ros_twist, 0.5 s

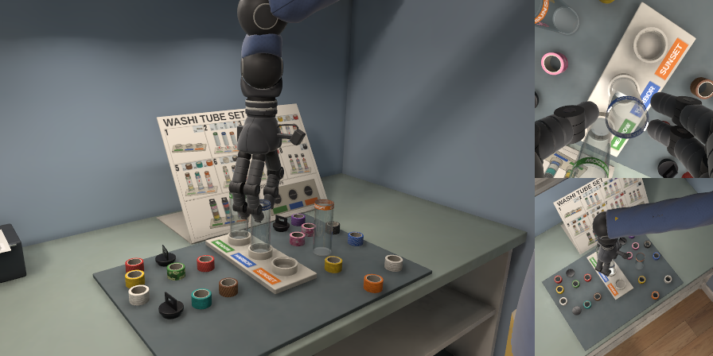R 831 -83 128, -2 2 -100, -57 82 3, 50, tips 0 -37 176, 15 36 178, -15 36 178. Base. Camera 80 304 442, 84 -45 -29, -47 -88 1

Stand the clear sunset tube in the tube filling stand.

twist: {linear: {x: -0.013, y: -0.060, z: 0.096}, angular: {x: 0.00, y: -0.02, z: 0.00}}
gripper: {position: 0.052}
thumb: {thumb_x: 0.000, thumb_y: -0.002, thumb_z: 0.000}
index: {index_x: 0.000, index_y: 0.000, index_z: 0.000}
middle: {middle_x: 0.000, middle_y: 0.000, middle_z: 0.000}
cmd_vel: {linear: {x: 0.000, y: 0.000}, angular: {z: 0.000}}
